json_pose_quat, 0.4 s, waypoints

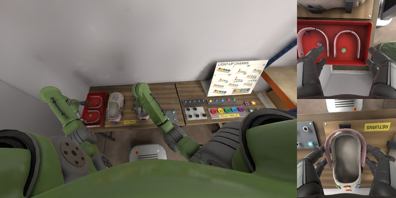R 409 10 88, -1 0 -100, 3 100 -1, 98, tips 19 -59 147, 18 55 147, -18 56 147, -18 -59 147. L 417 438 93, 0 -17 -99, -100 1 0, 110, tips 18 63 146, 18 -63 147, -18 -63 147, -18 63 147. Base. Head -5 60. Camera 99 -4 778, 50 -4 -87, -9 -100 0
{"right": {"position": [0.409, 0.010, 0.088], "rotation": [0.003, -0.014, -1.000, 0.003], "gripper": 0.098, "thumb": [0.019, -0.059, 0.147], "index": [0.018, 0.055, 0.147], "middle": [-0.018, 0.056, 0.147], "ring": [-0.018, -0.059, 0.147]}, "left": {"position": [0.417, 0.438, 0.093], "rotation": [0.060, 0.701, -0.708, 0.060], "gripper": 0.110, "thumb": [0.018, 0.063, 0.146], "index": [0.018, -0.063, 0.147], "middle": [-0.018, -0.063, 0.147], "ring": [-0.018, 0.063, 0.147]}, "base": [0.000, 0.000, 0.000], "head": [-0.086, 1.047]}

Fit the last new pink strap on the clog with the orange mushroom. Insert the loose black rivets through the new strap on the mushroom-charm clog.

{"right": {"position": [0.410, 0.010, 0.077], "gripper": 0.085, "thumb": [0.019, -0.060, 0.147], "index": [0.018, 0.056, 0.147], "middle": [-0.018, 0.057, 0.147], "ring": [-0.018, -0.060, 0.147]}, "left": {"position": [0.449, 0.393, 0.121], "rotation": [0.057, 0.702, -0.708, 0.056], "gripper": 0.082, "thumb": [0.018, 0.050, 0.146], "index": [0.018, -0.047, 0.147], "middle": [-0.018, -0.047, 0.147], "ring": [-0.018, 0.044, 0.147]}, "head": [-0.083, 1.046]}
